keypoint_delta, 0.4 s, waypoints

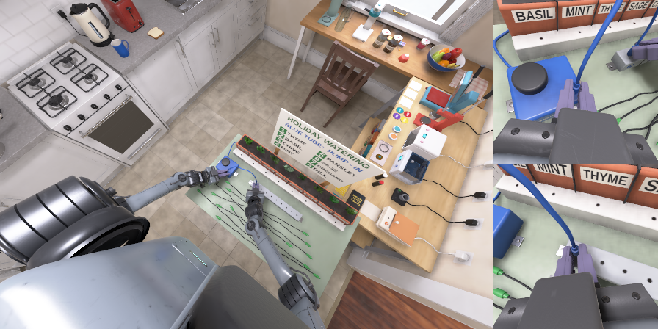R 54 952 186, 10 67 74, 99 0 -13, 11. L -119 940 261, 78 53 32, 38 0 -92, 11. Base. Camera 1891, 0 95 32, 100 0 0

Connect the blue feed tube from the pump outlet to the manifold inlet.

R502514495509509490487509493 L498508494491508508499508488 B500500500
